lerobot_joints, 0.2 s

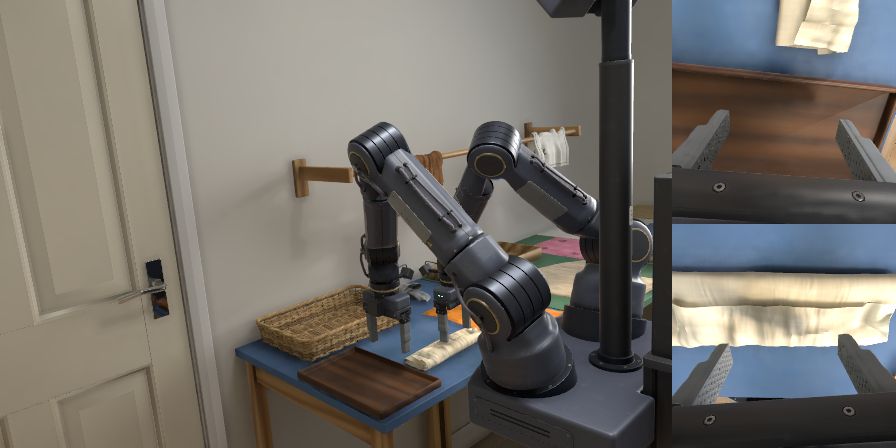R joints -62 66 -58 113 54 42 -30, 398 -77 59, 0 0 -100, 10 -100 0, 91. L joints -10 43 4 106 -35 41 -48, 443 112 82, 0 0 -100, -100 -1 0, 92. Torso joints 524. Base. Camera -471 996 631, 75 -63 -20, -65 -76 -9
{"right_j1.pos": -61.6, "right_j2.pos": 66.1, "right_j3.pos": -57.7, "right_j4.pos": 113.1, "right_j5.pos": 53.6, "right_j6.pos": 41.7, "right_j7.pos": -29.6, "right_grip.pos": 83, "left_j1.pos": -9.8, "left_j2.pos": 43.0, "left_j3.pos": 4.2, "left_j4.pos": 106.0, "left_j5.pos": -35.0, "left_j6.pos": 41.2, "left_j7.pos": -47.9, "left_grip.pos": 84, "t1.pos": 523.5, "forward.pos": 0.0, "left.pos": 0.0, "turn_left.pos": 0.0}

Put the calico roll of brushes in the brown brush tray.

{"right_j1.pos": -59.7, "right_j2.pos": 63.9, "right_j3.pos": -57.2, "right_j4.pos": 113.4, "right_j5.pos": 50.7, "right_j6.pos": 40.8, "right_j7.pos": -36.4, "right_grip.pos": 83, "left_j1.pos": -10.6, "left_j2.pos": 43.4, "left_j3.pos": 4.2, "left_j4.pos": 106.0, "left_j5.pos": -35.0, "left_j6.pos": 41.1, "left_j7.pos": -47.0, "left_grip.pos": 84, "t1.pos": 523.5, "forward.pos": 0.0, "left.pos": -0.2, "turn_left.pos": 0.0}
